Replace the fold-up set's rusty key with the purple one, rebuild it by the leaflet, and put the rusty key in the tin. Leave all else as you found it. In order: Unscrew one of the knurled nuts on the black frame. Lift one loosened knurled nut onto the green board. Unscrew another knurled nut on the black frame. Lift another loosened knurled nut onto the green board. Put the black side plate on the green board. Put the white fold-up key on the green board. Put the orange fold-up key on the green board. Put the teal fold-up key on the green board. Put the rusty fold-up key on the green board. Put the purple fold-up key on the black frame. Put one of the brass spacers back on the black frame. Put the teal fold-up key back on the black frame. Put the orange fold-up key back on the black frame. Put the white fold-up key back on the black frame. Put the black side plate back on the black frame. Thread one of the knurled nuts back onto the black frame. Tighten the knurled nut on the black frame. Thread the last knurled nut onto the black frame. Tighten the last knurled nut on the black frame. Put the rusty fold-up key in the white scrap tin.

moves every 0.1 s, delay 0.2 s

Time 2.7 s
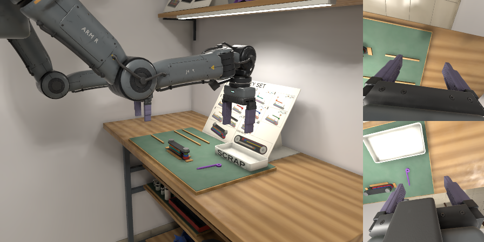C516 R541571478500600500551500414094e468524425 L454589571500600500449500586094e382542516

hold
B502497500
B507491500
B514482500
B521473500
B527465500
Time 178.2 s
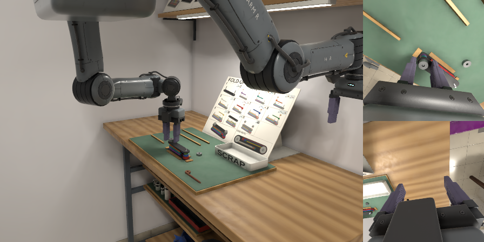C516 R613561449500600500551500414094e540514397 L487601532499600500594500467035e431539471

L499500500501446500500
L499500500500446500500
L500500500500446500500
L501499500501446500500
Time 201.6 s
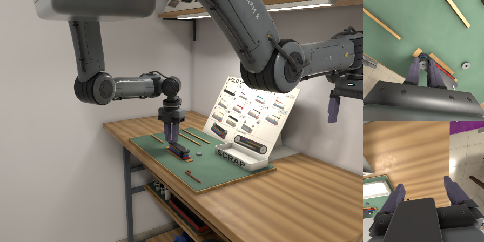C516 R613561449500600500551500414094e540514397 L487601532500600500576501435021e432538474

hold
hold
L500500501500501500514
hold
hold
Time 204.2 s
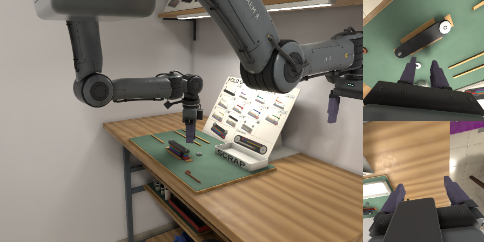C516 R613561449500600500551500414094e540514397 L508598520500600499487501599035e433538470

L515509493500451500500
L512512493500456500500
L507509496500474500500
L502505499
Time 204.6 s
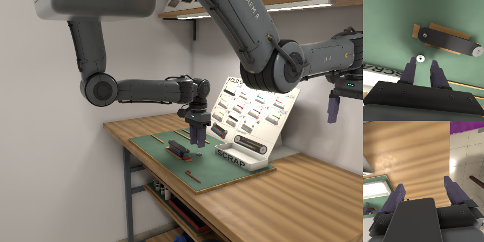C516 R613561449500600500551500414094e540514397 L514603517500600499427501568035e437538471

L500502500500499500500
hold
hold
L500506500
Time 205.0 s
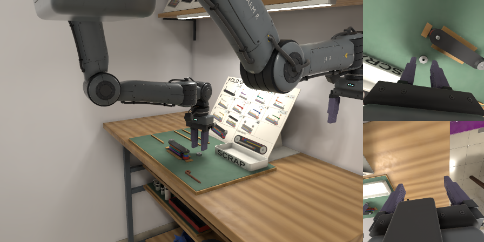C516 R613561449500600500551500414094e540514397 L514603517500600499424501565035e438538471

L500511500
L500511500
L500509500
L500507500
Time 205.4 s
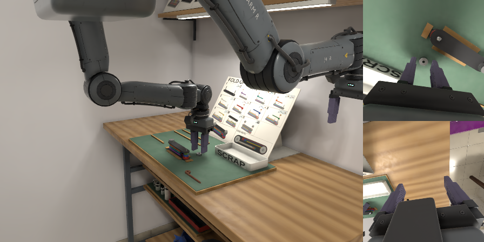C516 R613561449500600500551500414094e540514397 L514607517500600499425501566035e439538471

L500506500
hold
hold
L500500500500500500482
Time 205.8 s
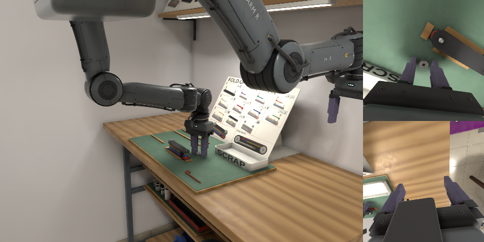C516 R613561449500600500551500414094e540514397 L514609517500600499425501566035e440538470

hold
hold
hold
hold
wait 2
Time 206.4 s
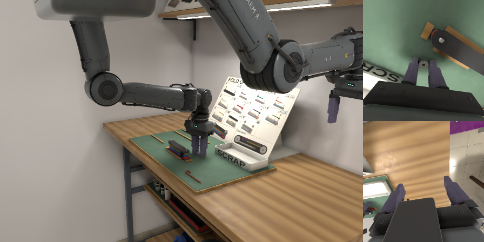C516 R613561449500600500551500414094e540514397 L514609517500600499425501566021e440538470

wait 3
L500488500
L499477500500497500500
L497477499500482500500
L495483496500464501500
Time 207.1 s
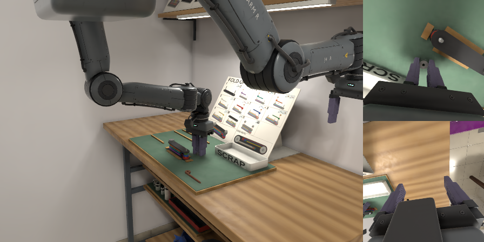C516 R613561449500600500551500414094e540514397 L514606517501600500424501565021e438538471

L494489495500455501500
L494493496500452500500
L494494495500451500500
L493495495500452500500
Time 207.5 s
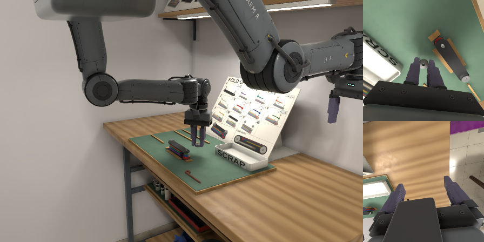C516 R613561449500600500551500414094e540514397 L512599516500600500401500516021e436538472

L493496496500452500500
L493496495500451501500
L494496495500451501500
L494497496500451500500e497499509
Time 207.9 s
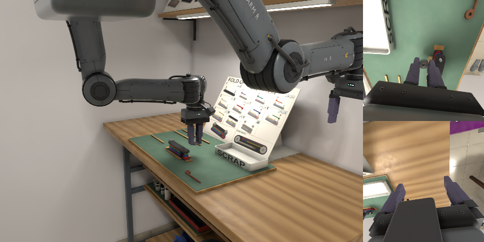C516 R613561449500600500551500414094e540514397 L509597513501600500417501444021e435538475

L494497495500451500500e492500505
L493497495500451500500e490500504
L493497496500451500500e490500502
L494498495499451500500e490500502
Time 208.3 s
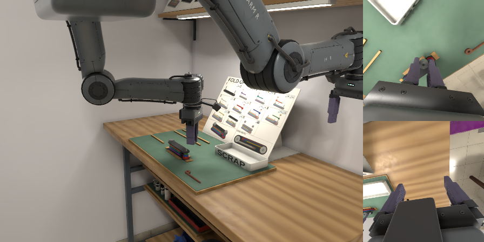C516 R613561449500600500551500414094e540514397 L506595511500600501488501401021e432538479

L493499495500451500500e491500502
L493499495500452500500e492500501
L494503496500454500500e496500497
L495507496500459500500e499501493
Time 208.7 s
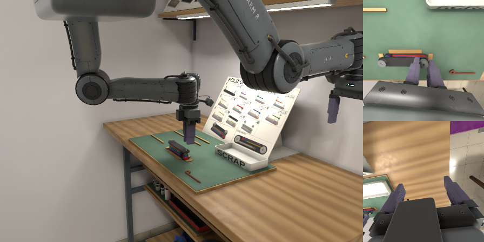C516 R613561449500600500551500414094e540514397 L503594509500600500551500414021e428538479

L497506497500475500500e501501493
L499504499
hold
L500501500
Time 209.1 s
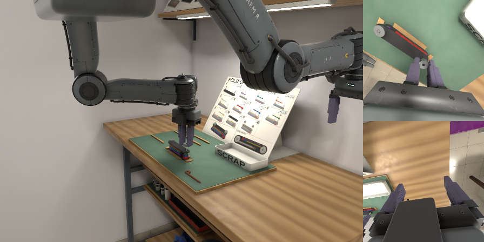C516 R613561449500600500551500414094e540514397 L501597508500600500585500448021e429538476

L500501501500500500500
hold
L500499500
hold
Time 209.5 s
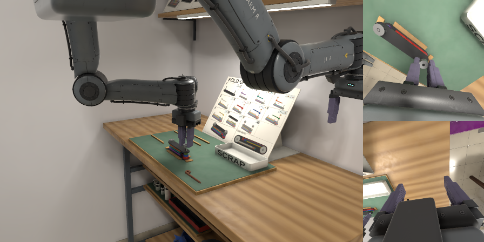C516 R613561449500600500551500414094e540514397 L501597508500600500585500448021e429538476

L500500500
L500502500
L500503499
L500505499
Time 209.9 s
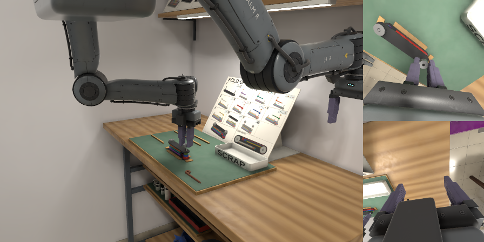C516 R613561449500600500551500414094e540514397 L501597508500600500585500448021e429538475

L500506499
L500506500
L499506500
hold
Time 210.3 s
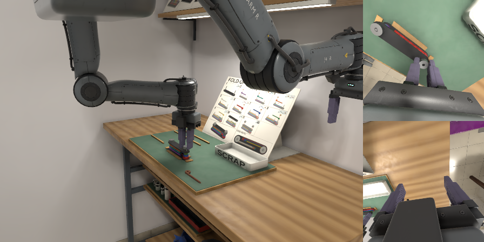C516 R613561449500600500551500414094e540514397 L501599508500600500585500448021e431538472

L500502500
hold
hold
L500502500501522500500
L500502500500545500500
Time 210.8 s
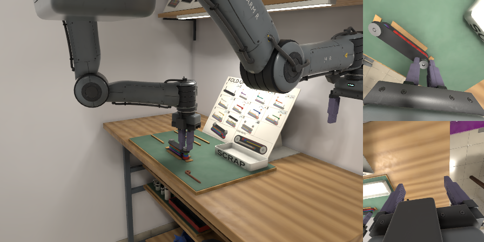C516 R613561449500600500551500414094e540514397 L501600508500600500585500448021e431538471

L500502500500553500500
L500502500500554500500
L500502500500554500500
L500502500500554500500
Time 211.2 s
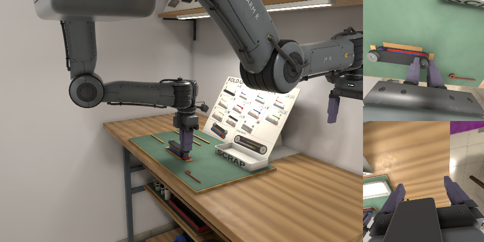C516 R613561449500600500551500414094e540514397 L501600508499600500528500404021e427538469

L500502499500554499500
L500502499500554499500
L500502499500555500500
L500502499500555500500
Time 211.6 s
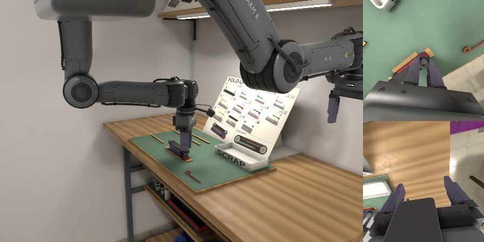C516 R613561449500600500551500414094e540514397 L501600508500600501449501414021e423538466

L500502499500554500500
L500502499500554500500
L500502499500554501500
L500502499500554501500
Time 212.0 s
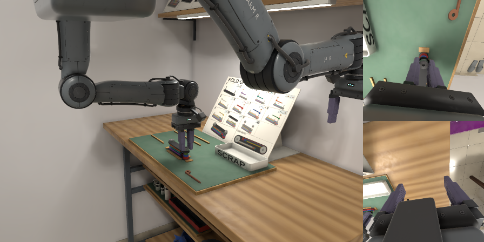C516 R613561449500600500551500414094e540514397 L501600508501600500402501479021e422538465

L500502499500554500500
L500501499500554500500
L500501499500554500500
L500502499499554500500
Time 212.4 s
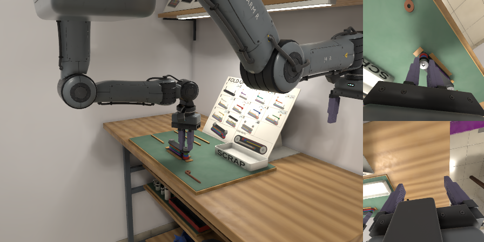C516 R613561449500600500551500414094e540514397 L502600508500600500418500557021e422538464

L500502499500554501500
L500501499500553501500
L499501499500553500500e511501505
L499501499500553500500
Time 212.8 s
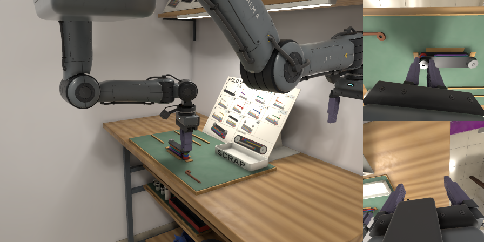C516 R613561450500600500551500414094e540514397 L502601508500600500486500599021e425538465

L500501499500553500500
L500501499500553501500
L500501500500553501500
L499501500500553500500e506499506
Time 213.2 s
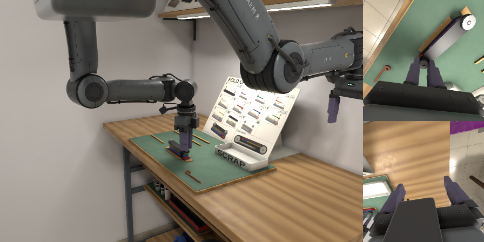C516 R613561450500600500551500414094e540514397 L502601508500600500563500578021e430539468

L499501500500553500500e500500503
L500501500500554500500e500500502
L500501500500553500500e499500501
L500501500500553500500e497500501
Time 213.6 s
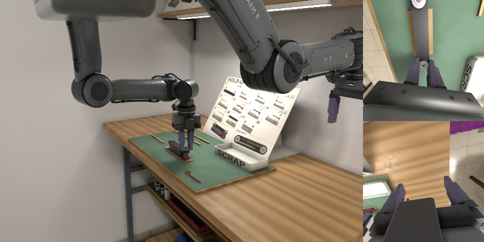C516 R613561449500600500551500414094e540514397 L501601508500600500600500507021e432539469

L500501500500553500500e498500502
L500501500500553500500e498500502
L500501500500553500500e499500502
L500501500500549500514e499500503
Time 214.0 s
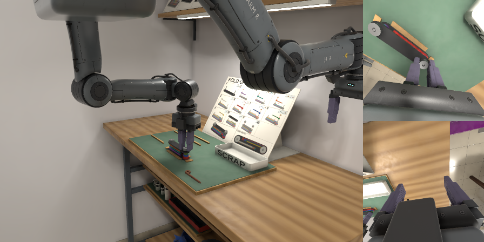C516 R613561449500600500551500414094e540514397 L501601508500600500573500432021e431539469

L500501500500530500500
L500501500500510500500
hold
hold
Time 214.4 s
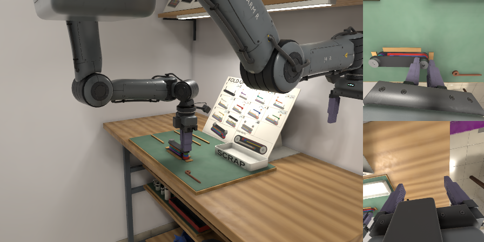C516 R613561449500600500551500414094e540514397 L501601508500600500533500406030e432538470

hold
L500500500
L500500500500500500500
L500500500
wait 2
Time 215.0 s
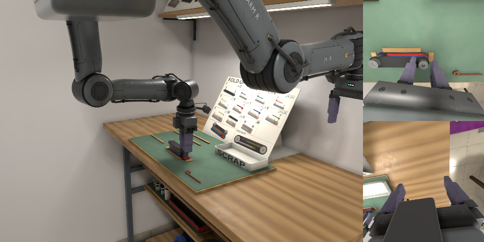C516 R613561449500600500551500414094e540514397 L501601508500600500534500406035e432538470

L500500500500477500500
L500500500500453500500
L500500499500446500500
L500500500500446500500
L500500500500446500500
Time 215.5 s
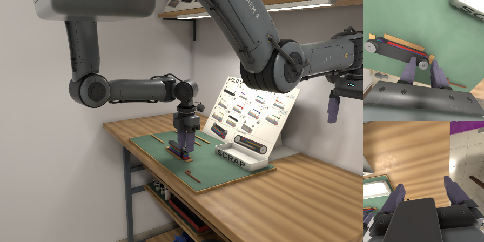C516 R613561449500600500551500414094e540514397 L501601507500600500585500447035e429538467

L500500500501446500500
L500500500501446500500
L500499500500446500500
L500500500500446500500
